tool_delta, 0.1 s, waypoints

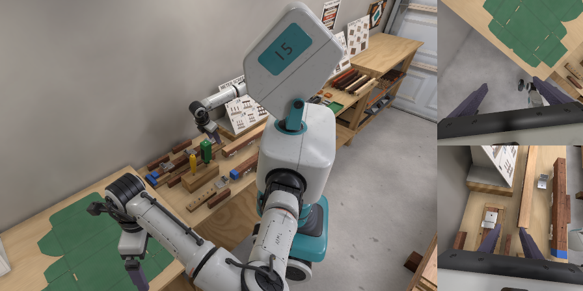R -25 890 1115, 30 91 30, 69 1 -72, 53. L -184 663 339, 0 100 0, -2 0 100, 128. Base. Camera 1020, 0 64 77, 100 1 0

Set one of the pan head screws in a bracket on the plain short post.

R491606473498481500500 L499500500500500500500 B500500500
